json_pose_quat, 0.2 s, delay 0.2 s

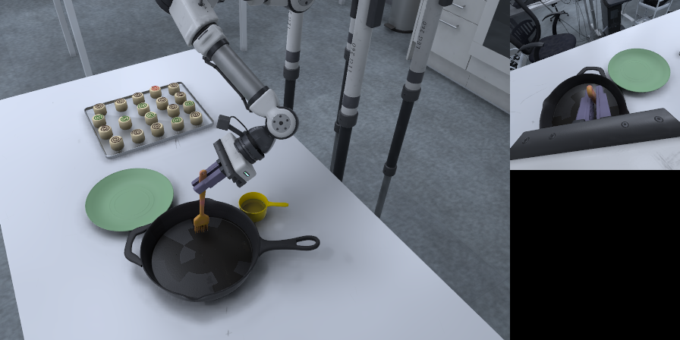R 687 331 915, 82 -17 -55, -19 -98 2, 6. Base. Camera 923 977 1590, -37 -63 -68, -87 50 0
{"arm": {"position": [0.687, 0.331, 0.915], "rotation": [0.052, 0.877, -0.080, 0.472], "gripper": 0.006}, "base": [0.000, 0.000, 0.000]}

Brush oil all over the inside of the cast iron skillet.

{"arm": {"position": [0.714, 0.421, 0.913], "rotation": [0.042, 0.877, -0.083, 0.472], "gripper": 0.000}}
